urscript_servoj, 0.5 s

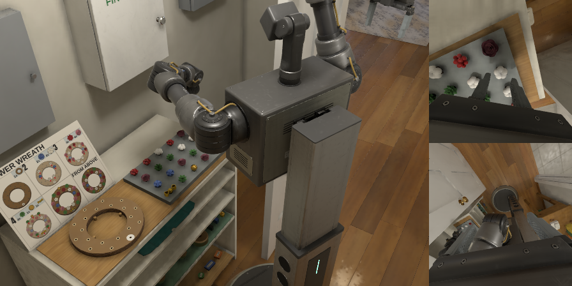R joints 158 -14 34 119 76 93 -161, 30 -372 1486, 2 11 -99, -100 -7 -3, 110. L joints 90 -3 -120 64 -63 13 146, 587 50 931, 0 0 -100, -23 -97 0, 43. Torso joints 840. Base. Camera -736 764 2031, 67 -42 -62, -55 -83 -3
servoj([2.7618, -0.2487, 0.5925, 2.0851, 1.3254, 1.6300, -2.8186]) # right
rq_move(0) # right
servoj([1.5743, -0.0438, -2.0916, 1.1095, -1.0993, 0.2278, 2.5461]) # left
rq_move(156) # left
set_torso([0.840])
set_base([0.000, 0.000, 0.0000])

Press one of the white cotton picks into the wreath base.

servoj([2.7607, -0.2487, 0.5922, 2.0859, 1.3253, 1.6297, -2.8189]) # right
servoj([1.5470, -0.0539, -2.1044, 1.0755, -1.0846, 0.2241, 2.5153]) # left
set_base([0.000, 0.000, 0.0002])
